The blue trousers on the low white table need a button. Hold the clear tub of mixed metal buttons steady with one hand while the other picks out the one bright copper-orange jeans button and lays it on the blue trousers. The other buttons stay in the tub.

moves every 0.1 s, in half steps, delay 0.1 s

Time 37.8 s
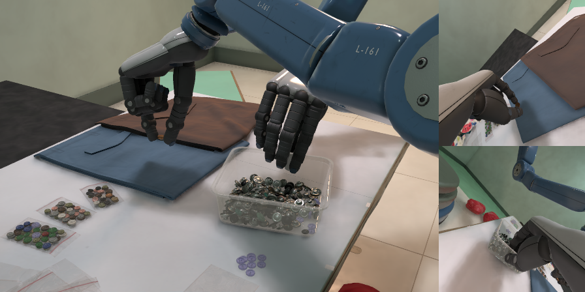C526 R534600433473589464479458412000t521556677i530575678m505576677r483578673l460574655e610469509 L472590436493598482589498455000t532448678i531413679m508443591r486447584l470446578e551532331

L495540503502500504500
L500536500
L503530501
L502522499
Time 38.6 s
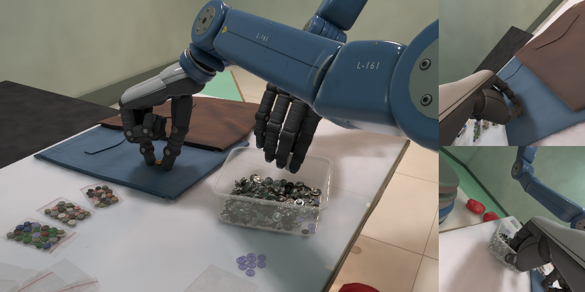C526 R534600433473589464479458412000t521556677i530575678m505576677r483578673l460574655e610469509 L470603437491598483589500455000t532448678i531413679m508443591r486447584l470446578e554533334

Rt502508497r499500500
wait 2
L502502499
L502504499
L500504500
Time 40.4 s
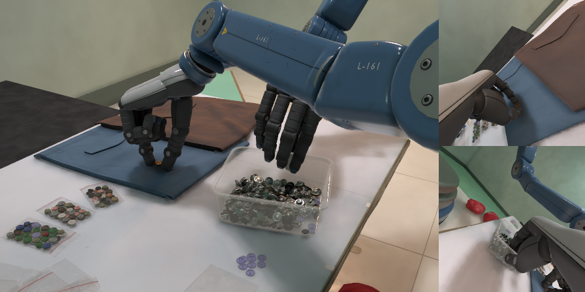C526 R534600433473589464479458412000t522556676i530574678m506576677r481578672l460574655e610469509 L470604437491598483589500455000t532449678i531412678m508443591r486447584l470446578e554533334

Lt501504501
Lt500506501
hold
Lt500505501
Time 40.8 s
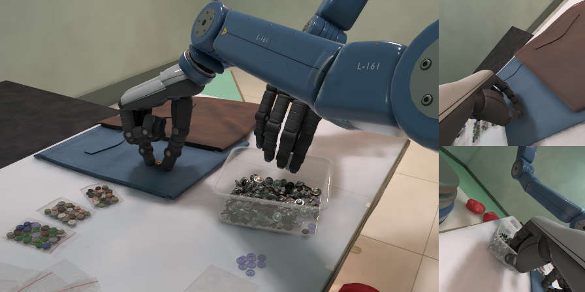C526 R534600433473589464479458412000t522556676i530574678m506576677r481578672l460574655e610469509 L470604437491598483589500455000t532449678i531412678m508443591r486447584l470446578e554533334

Lt499504501i499498500
Lt499503500
Rt501508498r501499500 L503502496t498502500i499495500
L503498496i500494500
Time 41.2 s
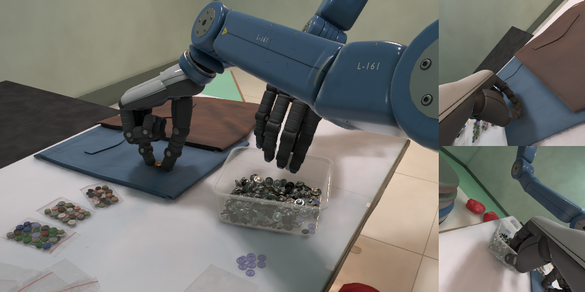C526 R534600433473589464479458412000t522556676i530574678m506576677r481578672l460574655e610469509 L470604438491598483589500455001t531450678i530412678m508443591r486447584l470446578e554533334

Lt499502500i500494500
Li500494501
hold
hold
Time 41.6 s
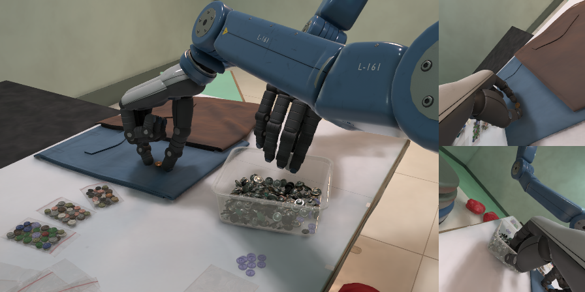C526 R534600433473589464479458412000t522556676i530574678m506576677r482578673l460574655e610469509 L470604437491598483589500455004t530450677i530406678m508443591r486447584l470446578e554534334

Li500498500
Lt500511500i500494500
hold
Lt500510500
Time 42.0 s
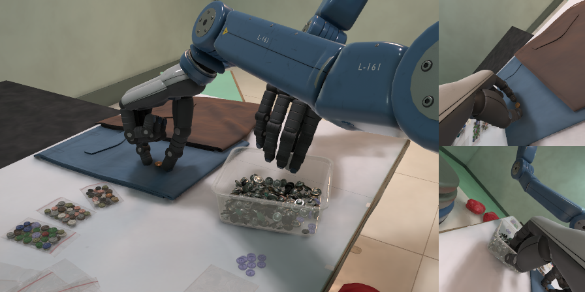C526 R534600433473589464479458412000t522556676i530574678m506576677r482578673l460574655e610469509 L470604437491598483589500455007t530451677i530404678m508443591r486447584l470446578e554534334

L500498500i500498500
hold
hold
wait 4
Rt501505499i500496499m500499500 L502488499
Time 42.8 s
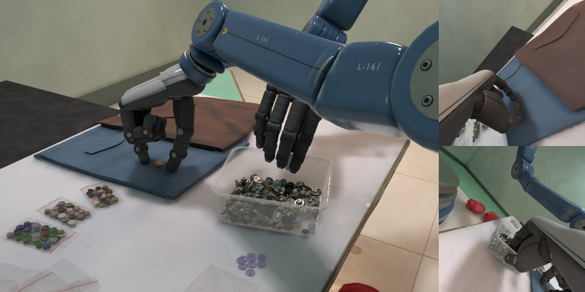C526 R534600433473589464479458412000t521556676i530574678m506576677r482578673l460574655e610469509 L470604437491598483589500455017t530460676i529400678m508443591r486447584l470446578e554534334

Rt500501500i500499500m500499500 L501478497
Rt500499500i500501500m500501500r500501500 L501468497
Rl500501500 L500462496
Rt500499500i500501500m500501500r500502500l500502500 L502452495
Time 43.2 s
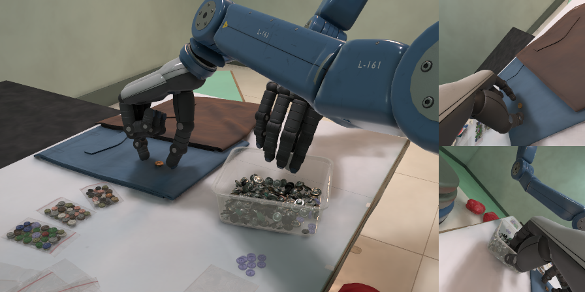C526 R534600433473589464479458412000t521555677i530575679m506576678r482578673l460574655e610469509 L470600437491598483589501455019t530461677i530400678m508443591r486447584l470446578e554533333

Rt500499500i500501500m500502500r500502500 L500446491e484490490
Rt500496500i500504500m500504500r500504500l500504500 L497440484
Rt500492500i500509500m500508500r500507500l501508500 L490438476
Rt500490500i500512500m500510501r500509500l500514500 L487440469
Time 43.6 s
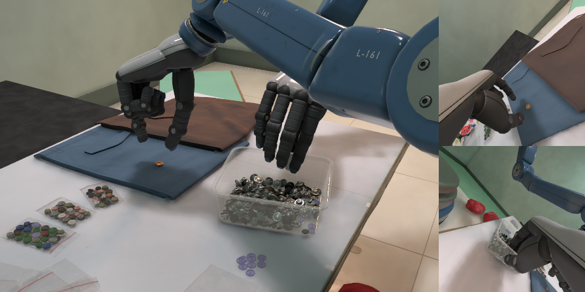C526 R534600433473589464479458412004t521553677i530577678m506579677r482581673l460577655e610469509 L470589435490598483589501455019t530461677i530400678m508443591r486447584l470446578e551532330

Rt500489500i500513500m500512501r500510500l500510500 L484442461
Rt500489500i500512500m500512500r500511500l500514500 L481452456
Rt500492500i500509500r500508500l501511500 L479464457
Rl500510500 L479474461
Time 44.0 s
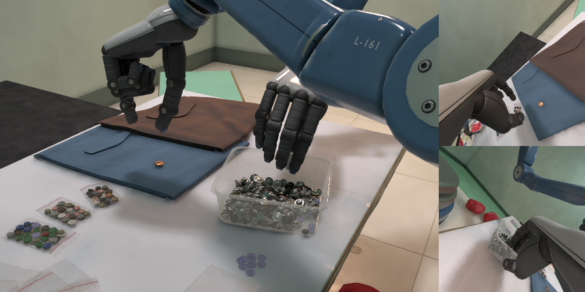C526 R534600433473589464479458412032t521540677i530592678m506593678r482593673l461591655e610469509 L467577427490598483589501455019t530461677i530400678m508443591r486447584l470446578e548531323

L483482468
L491490482
hold
hold
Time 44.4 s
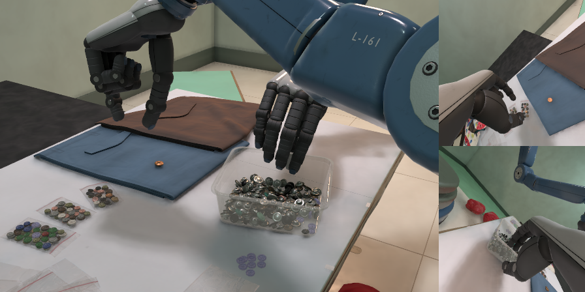C526 R534600433473589464479458412040t521536677i530597678m506597678r482598673l461601655e610469509 L463574421491598483589501455019t530461677i530400678m508443591r486447584l470446578e546530318

R502484499t500499500i500501500m499501500r500502500l500501500 L498492487t491505500i500502500m500505521r500505520l503505516
R502468499t500495500i500505500m499505500r500505500l500505500 L497484475t491508500i500498500m499479573r498483571l500491557
R501452502t500494500i500506500m500506500r500506500l500506500 L496478464t493511500i500494500m498448582r495454582l491452574
R501444502i500504500r500504500 L496474460t498511500i500490500m498442556r496448557l490442555
